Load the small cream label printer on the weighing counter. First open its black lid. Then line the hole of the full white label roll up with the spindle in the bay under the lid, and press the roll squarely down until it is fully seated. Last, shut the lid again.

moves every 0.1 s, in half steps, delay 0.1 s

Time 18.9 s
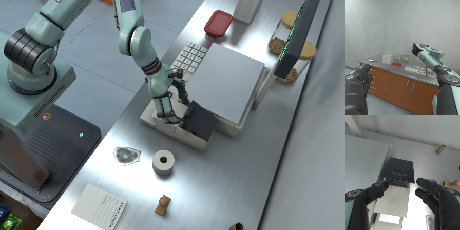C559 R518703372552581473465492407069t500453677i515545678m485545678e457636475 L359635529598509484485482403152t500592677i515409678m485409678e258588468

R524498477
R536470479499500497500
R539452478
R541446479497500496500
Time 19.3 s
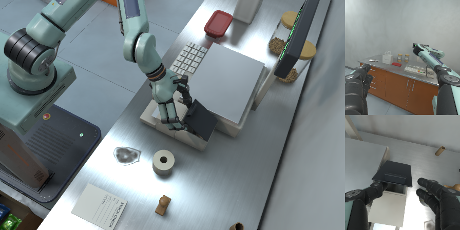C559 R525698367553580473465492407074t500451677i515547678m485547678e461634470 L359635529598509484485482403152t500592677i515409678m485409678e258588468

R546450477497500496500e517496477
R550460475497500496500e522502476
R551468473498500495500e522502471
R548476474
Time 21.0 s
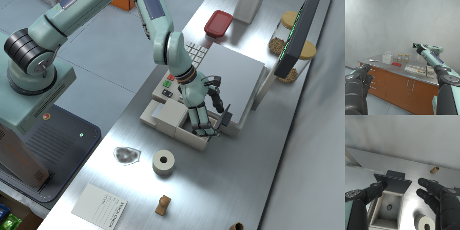C559 R543688356557577471464491407081t500447677i515551678m485550678e469634458 L359635529598509484485482403152t500592677i515409678m485409678e258588468

R437530478i500508500m500508500
R419540470500490500500
R410546465499482502500
R405548465499480502500
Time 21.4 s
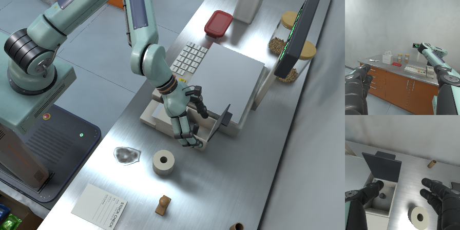C559 R528696350559576474470491405095t500441677i515558678m485558678e468627453 L359635529598509484485482403152t500592677i515409678m485409678e258588468

R408548469499482502500e494448435
R413550467e501462435
R421552465e505476435
R436548468e507486440
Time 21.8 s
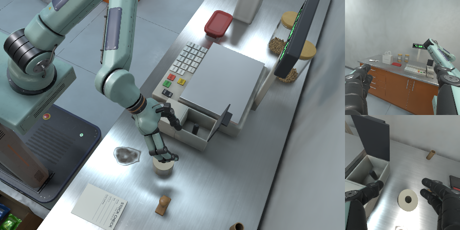C559 R509706343561576479478490403095t500441677i515558678m485558678e467619439 L359635529598509484485482403152t500592677i515409678m485409678e258588468

R452540474
R472526485
R489512492
hold
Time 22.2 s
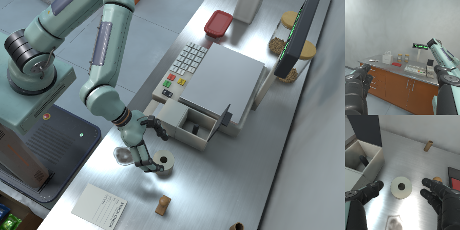C559 R503712339561576479478490403095t500441677i515558678m485558678e469617432 L359635529598509484485482403152t500592677i515409678m485409678e258588468

R500500500
hold
hold
hold
R504510497
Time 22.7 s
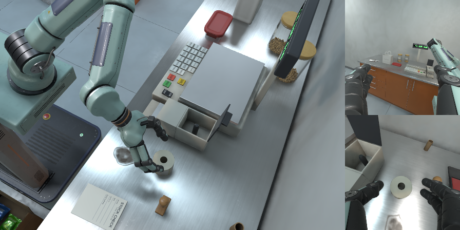C559 R503712339560577478478490403095t500441677i515558678m485558678e469618432 L359635529598509484485482403152t500592677i515409678m485409678e258588468

R509522496
R514532496
R514538496
R512536495
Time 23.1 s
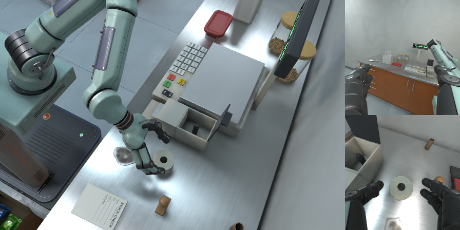C559 R505718338560577479478490403095t500440677i515558678m485558678e472621430 L359635529598509484485482403152t500592677i515409678m485409678e258588468

R509530496t500502500i500498500m500498500
R507522499t500505500i500495500m500495500
R504514500t500505500
R500508500t500502500i500498500m500499500
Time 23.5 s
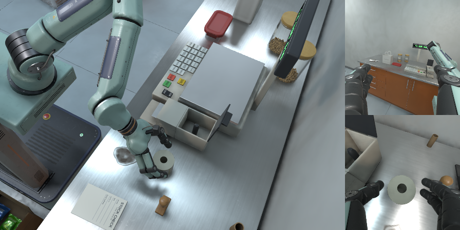C559 R507724338560577479478490403089t500443677i515555678m485555678e475625428 L359635529598509484485482403152t500592677i515409678m485409678e258588468

Rt500508500i500493500m500494500
Rt500499500i500499500m500499500
Rt500506500i500495500m500494500
Rt500501500i500499500m500499500
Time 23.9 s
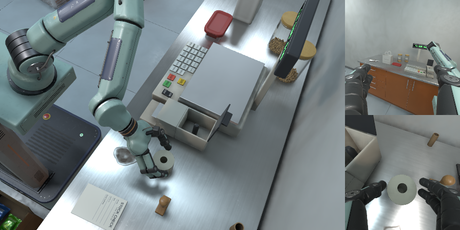C559 R507724337560577478478490403082t500447677i515551678m485552678e475625428 L359635529598509484485482403152t500592677i515409678m485409678e258588468

Rt500505500i500495500m500496500
Rt500505500i500495500m500495500
Ri500495500
Rt500505500i500495500m500495500
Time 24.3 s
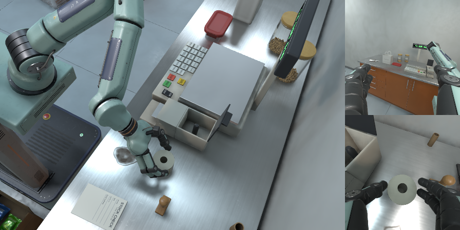C559 R507724338560577478478490403072t500453677i515547678m485547678e475625428 L359635529598509484485482403152t500592677i515409678m485409678e258588468

Rt500500499i500495500m500495500
Rt500507499i500495500m500495500
Rt500515497i500491498m500490498
Rt500521496i500488498m500486498
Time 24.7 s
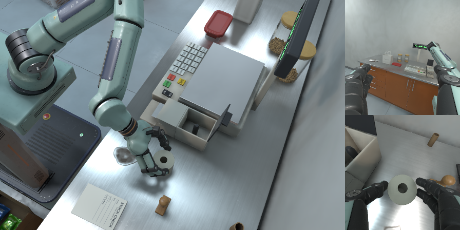C559 R507724338560577478478490403065t500455676i515541678m485544678e475625428 L359635529598509484485482403152t500592677i515409678m485409678e258588468

Rt500517496i500491498m500485497
R500498500t500515498i500493500m500483498
Rt500510499i500497500m500486498
Rt500507499i500499500m500488498
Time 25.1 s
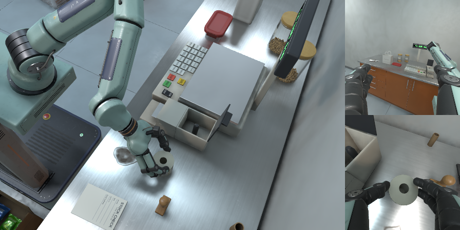C559 R507724338560577478478490403059t500459676i515535677m485546678e475625428 L359635529598509484485482403152t500592677i515409678m485409678e258588468

Rt500505499i500501500m500490499
Rt500503499i500502500m500492499
R502492501t500502500i500504501m500493500
R504478502t500502500
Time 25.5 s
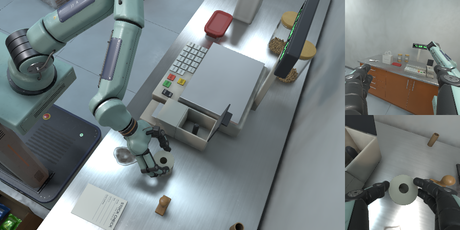C559 R507724338560577479478490403062t500457676i515537677m485546678e475625428 L359635529598509484485482403152t500592677i515409678m485409678e258588468

R507460508t500504500i500501500m500491499
R516444517t500506499i500499499
R527430526t500508499i500498499m500491498
R536420535i500499500e469486567
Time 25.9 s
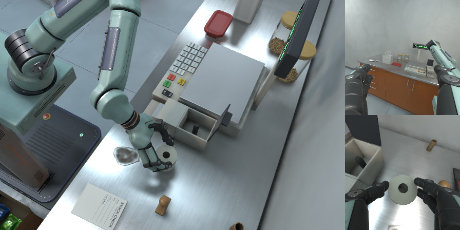C559 R510713341560577478478490403062t500456677i515537677m485545678e470620435 L359635529598509484486482403152t500592677i515409678m485409678e258588468

R542420541500502500500t500507499m500492499
R547426548500506500500t500506499
R552440555500506500500t500505499i500501500m500492499
R556458564501504498500
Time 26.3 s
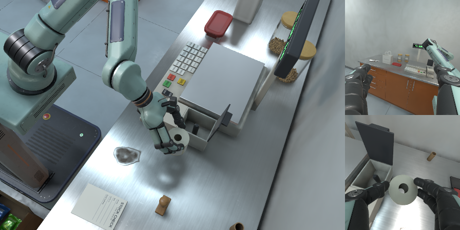C559 R518699349559577477475490404062t500457677i515537677m485545678e465620448 L359635529598509484486482403152t500592677i515409678m485409678e258588468

R561478569501502498500t500504499m500493499
R561492572
R554502565t500505499m500491499e495546556
R543508550498500499500t500507499i500499500m500490499e500544543
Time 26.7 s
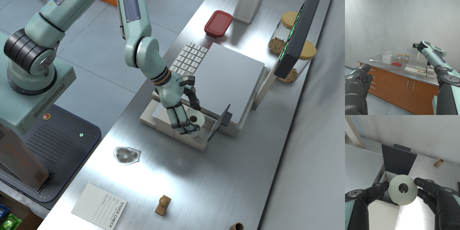C559 R532695365559577476474490404062t500457676i515538677m485545678e462630465 L359635529598509484486482403152t500592677i515409678m485409678e258588468

R529508531t500508499i500498500
R515504515m500490499
R504502502t500507499m500491499
R500500500t500506499i500501500m500492499
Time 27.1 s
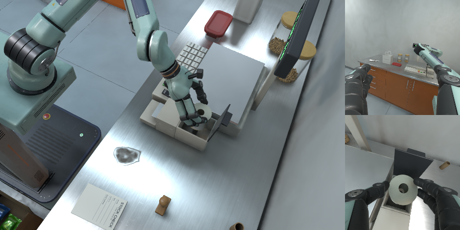C559 R536696370559577475473490404061t500457677i515536677m485545678e462634469 L359635529598509484485482403152t500592677i515409678m485409678e258588468

Rt500504500
Ri500502500m500493499
Rt500504500
R498500499t500505499m500492499
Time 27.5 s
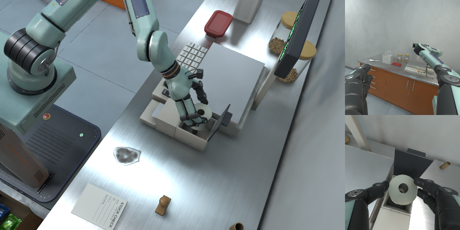C559 R536696370560576475473490404063t500456677i515538677m485545678e462634469 L359635529598509484485482403152t500592677i515409678m485409678e258588468

R498508499
R499518497t500506499m500491499
R499526497i500499500
R500528500
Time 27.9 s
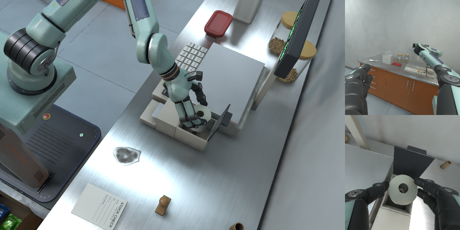C559 R536700369560576475473490404062t500457677i515538677m485545678e463635469 L359635529598509484485482403152t500592677i515409678m485409678e258588468

R500526500
R500524500m500492499
R498522499
R499518502
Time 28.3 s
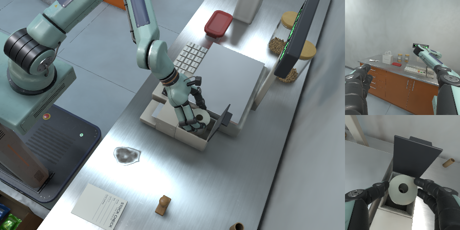C559 R536705369560576475473490404062t500457677i515537677m485545678e464637469 L359635529598509484485482403152t500592677i515409678m485409678e258588468

R499514502t500505499
R500510500t500504499m500494499
Rt500501500m500498500
Rt500499500m500501500
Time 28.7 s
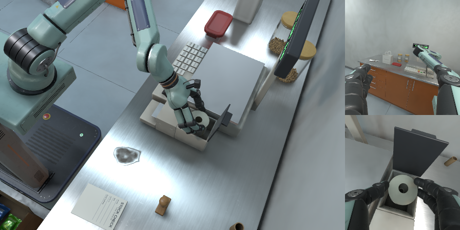C559 R536708369560576475473490404063t500456677i515537677m485545678e465639469 L359635529598509484485482403152t500592677i515409678m485409678e258588468

Ri500501500
Rt500499500i500502500m500501500
Rt500497500i500507500m500503500
Rt500494500i500511501m500507500
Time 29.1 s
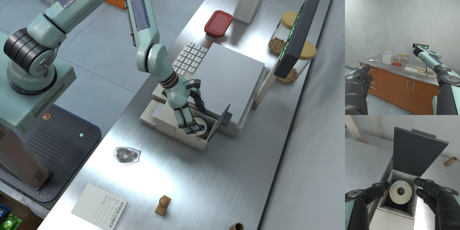C559 R536708369560576475473490404066t500455677i515540677m485547678e465639469 L359635529598509484485482403152t500592677i515409678m485409678e258588468

Rt500492500i500512501m500508500
Ri500508500m500505500
Rm500501500
Rm500499500
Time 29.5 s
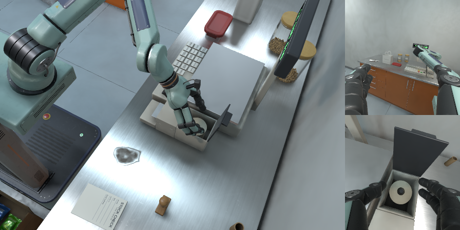C559 R536708369560576475473490404082t500447677i515551678m485553679e465639469 L359635529598509484485482403152t500592677i515409678m485409678e258588468

Rm500498500
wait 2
R499502486498502499500t500496500i500504500m500503500
R496504469497504496500t500493500i500508500m500507500
R495504454496506495500t500492500i500509500m500508500
R495502450494506494500e525518479
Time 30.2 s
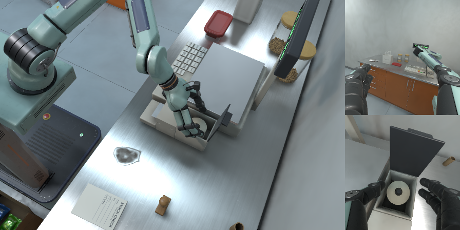C559 R536708365560575473471489405091t500442677i515556678m485556679e468640466 L359635529598509484485482403152t500592677i515409678m485409678e258588468

R496504452494506494500e525520479
R496510461496506495500e521520482
R496516478e515518490
R498522492
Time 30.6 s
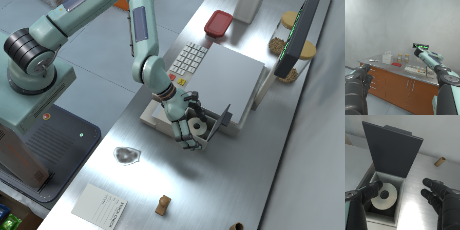C559 R535709356561572469468487406099t500439677i515560678m485560679e472643463 L359635529598509484485482403152t500592677i515409678m485409678e258588468

R500524500
R500526500
R500526500
R498524499
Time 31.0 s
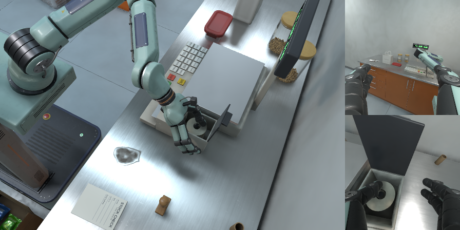C559 R535715355562572468467487406099t500438677i515560678m485560679e474647462 L359635529598509484485482403152t500592677i515409678m485409678e258588468

R500524500
Rt500499500
hold
R500520500
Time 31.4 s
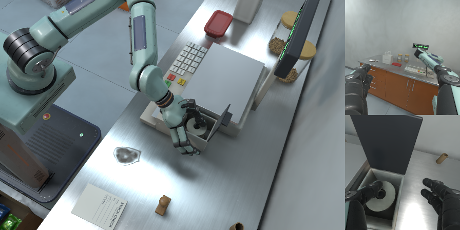C559 R535715355563571470466491406099t500439676i515560678m485560679e474646461 L358635529598509484485482403152t500592677i515409678m485409678e258588468

hold
R500512500
R502500501t500499501
R501484503
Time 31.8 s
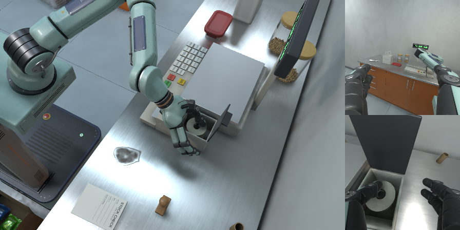C559 R535715355563572470466491406100t500438676i515560678m485560679e474646461 L359635529598509484485482403152t500592677i515409678m485409678e258588468

R501468503
R501454503
R504448505
R510440510e481476510
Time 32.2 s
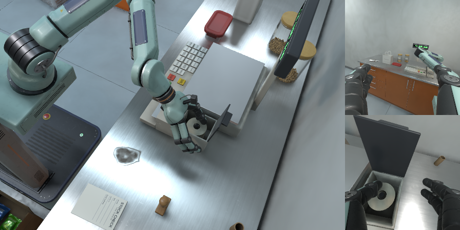C559 R535708356562572468467487406100t500437677i515560678m485560679e471641463 L359635529598509484485482403152t500592677i515409678m485409678e258588468

R518430517e477476513
R523424521e476472512
R528422520e478474507
R535424519503504499500e486480501
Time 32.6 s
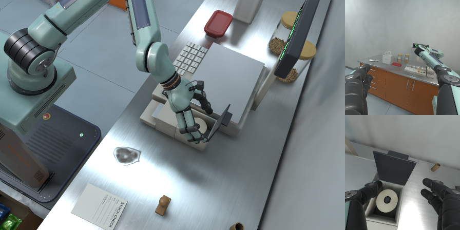C559 R539693359561572468467487407100t500437677i515560678m485560679e466635465 L359635529598509484485482403152t500592677i515409678m485409678e258588468

R543428521507506499500e492486498
R548440517510508498500
R553460510508508498500
R556482501508508498500
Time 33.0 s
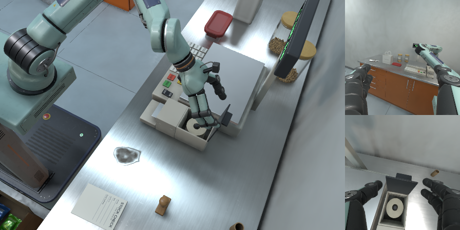C559 R548679363560573469462492408100t500437677i515560678m485560679e466634463 L359635529598509484485482403152t500592677i515409678m485409678e258588468

R552504496507506499500
R540516490505504498500
R531518489504504497500
R514516494
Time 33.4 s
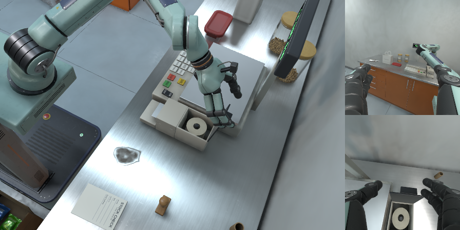C559 R558680362559575470458496409100t500437677i515560678m485560679e471637459 L359635529598509484485482403152t500592677i515409678m485409678e258588468

R499512502
R484508509e494504515
R472502514500500500500e486500522
R462502520e479492527
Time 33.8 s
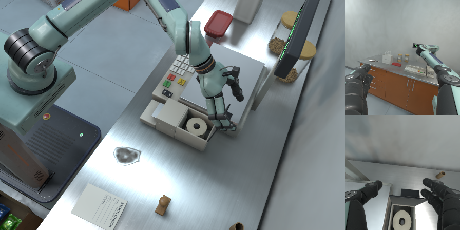C559 R557683363559574469458497409100t500437677i515560678m485560679e470638461 L359635529598509484485482403152t500592677i515409678m485409678e258588468

R453504525501500503500m500501499e472490531
R447510526503500504500e470492534
R446518528504504502500
R449524527506506501500t500501500
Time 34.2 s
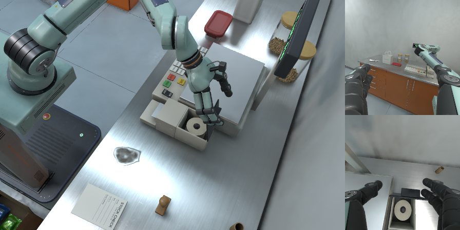C559 R547684368558575470457497410101t500437677i515560678m485560678e464637468 L359635529598509484485482403152t500592677i515409678m485409678e258588468

R454530523509508500500
R458536518509510500500
R462542516509510500500
R468542517509510500500
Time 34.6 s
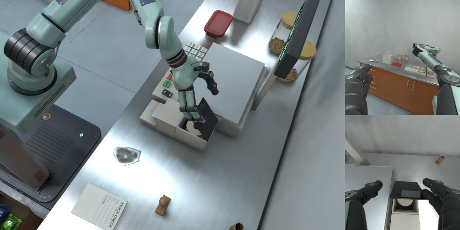C559 R537691372557577471452502412100t500438677i515560678m485561678e460638474 L359635529598509484485482403152t500592677i515409678m485409678e258588468

R473542513509510500500
R479542509507508499500e501522514
R484542505507508499500e506524510
R488538505
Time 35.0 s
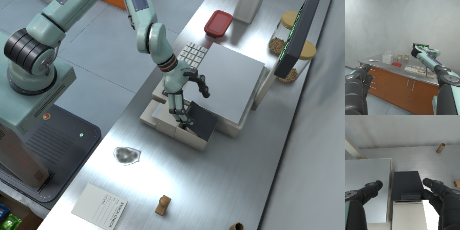C559 R532699375556578471447507416100t500438677i515560678m485561678e459641477 L359635529598509484485482403152t500592677i515409678m485409678e258588468

R492530502502502501500
R495526502
R497522501
R499514502
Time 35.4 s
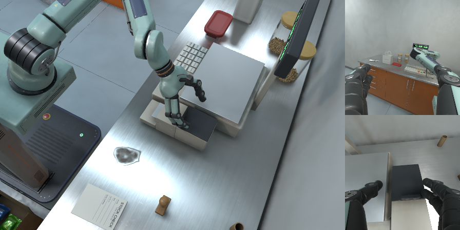C559 R530706375555578472445509417100t500438677i515560678m485561678e460645478 L359635529598509484485482403152t500592677i515409678m485409678e258588468

R499506502m500500501
R499506502502500501500m500500501
hold
hold
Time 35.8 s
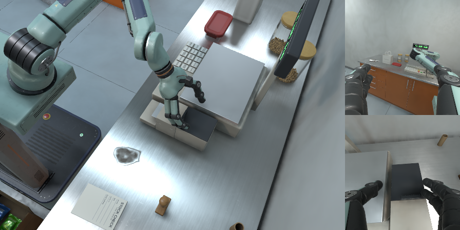C559 R530707375555579471445508417100t500438677i515560678m485560678e460645478 L359635529598509484485482403152t500592677i515409678m485409678e258588468

R499490502
R496474503
R492452502
R484436505t500498500i500502500m500502500
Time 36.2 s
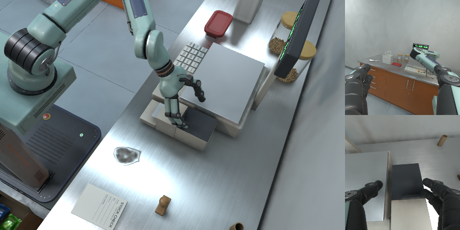C559 R530705376554579471445508417100t500438677i515560678m485561678e459643478 L359635529598509484485482403152t500592677i515409678m485409678e258588468

R469424511t500495500i500505500m500505500e464458508
R456422515t500491500i500509500m500509500
R447426519t500489500i500511500m500511500
R444434520
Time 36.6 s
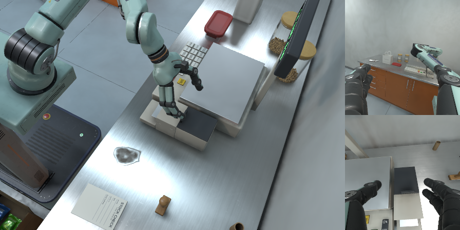C559 R522688378555579472445509417113t500431677i515567678m485567678e449632481 L359635529598509484485482403152t500592677i515409678m485409678e258588468

R448448517
R455460517
R464470512
R472478510
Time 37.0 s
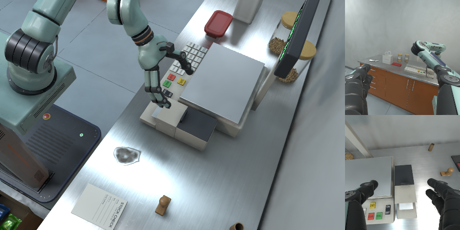C559 R512677382555579472445509417125t500426677i515573678m485573678e439627484 L359635529598509484485482403152t500592677i515409678m485409678e258588468

R486490506
hold
hold
hold
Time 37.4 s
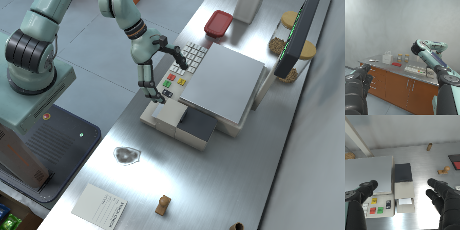C559 R509675383555579472445509417125t500425677i515573678m485573678e437627485 L359635529598509484485482403152t500592677i515409678m485409678e258588468

hold
hold
hold
hold
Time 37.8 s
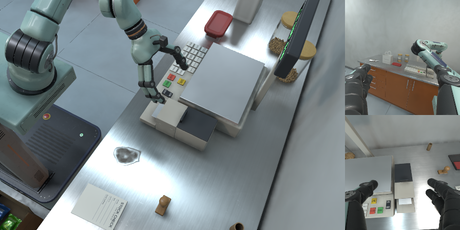C559 R509675383555579472445509417125t500425677i515573678m485573678e437627485 L359635529598509484485482403152t500592677i515409678m485409678e258588468

hold
hold
hold
hold
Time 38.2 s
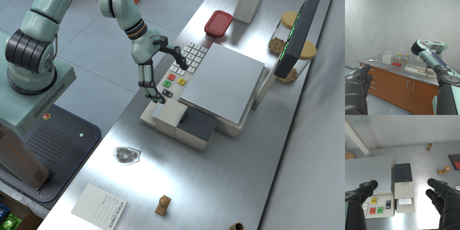C559 R509675383555579472445509417125t500425677i515573678m485573678e437627485 L359635529598509484485482403152t500592677i515409678m485409678e258588468

done
